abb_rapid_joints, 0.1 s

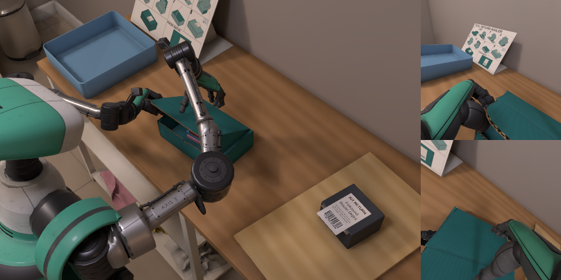R joints 104 17 -73 80 68 -100 68, 580 -9 188, -28 5 -96, 95 -17 -28, 94, tips 15 -7 124, 21 102 126, 4 102 126, -12 102 121, -27 100 105. L joints 75 51 -76 130 12 -90 144, 557 119 108, 63 -40 -67, -58 -81 -5, 7, tips 16 -33 125, 21 -58 127, 4 -53 124, -13 -48 121, -27 -51 109. Torso joints 165. Base. Camera -47 -751 1157, 43 49 -76, 69 -72 -6
T_ROB_R: MoveAbsJ [103.9,17.3,-72.5,80.3,67.6,-100.3,67.9], vmax, fine, tool0;
T_ROB_R: g_MoveTo 94.1;
T_ROB_R: Set_thumb [15.1,-7.4,124.5];
T_ROB_R: Set_index [21.0,101.5,125.6];
T_ROB_R: Set_middle [3.6,101.7,125.8];
T_ROB_R: Set_ring [-12.4,102.1,121.5];
T_ROB_R: Set_little [-27.3,99.6,104.8];
T_ROB_L: MoveAbsJ [75.4,50.9,-76.2,129.9,11.9,-90.0,144.0], vmax, fine, tool0;
T_ROB_L: g_MoveTo 6.9;
T_ROB_L: Set_thumb [15.8,-33.5,124.6];
T_ROB_L: Set_index [21.1,-57.7,126.8];
T_ROB_L: Set_middle [4.3,-53.0,123.8];
T_ROB_L: Set_ring [-12.7,-48.0,121.0];
T_ROB_L: Set_little [-27.2,-51.0,109.5];
Set_torso [165.2];
Set_base [0.0,0.0,0.0];

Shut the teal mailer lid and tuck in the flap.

T_ROB_R: MoveAbsJ [103.6,17.6,-72.6,80.6,67.4,-100.2,68.0], vmax, fine, tool0;
T_ROB_R: Set_thumb [15.1,-7.5,124.6];
T_ROB_R: Set_index [20.9,101.6,125.8];
T_ROB_R: Set_middle [3.7,102.1,125.4];
T_ROB_R: Set_ring [-12.4,102.1,122.0];
T_ROB_R: Set_little [-28.4,100.8,104.0];
T_ROB_L: MoveAbsJ [75.5,51.0,-76.1,130.1,12.1,-90.1,143.8], vmax, fine, tool0;
T_ROB_L: g_MoveTo 11.5;
T_ROB_L: Set_thumb [15.8,-31.2,124.7];
T_ROB_L: Set_index [21.1,-59.7,125.8];
T_ROB_L: Set_middle [4.3,-57.0,123.8];
T_ROB_L: Set_ring [-12.7,-52.0,120.9];
T_ROB_L: Set_little [-27.2,-55.0,109.4];
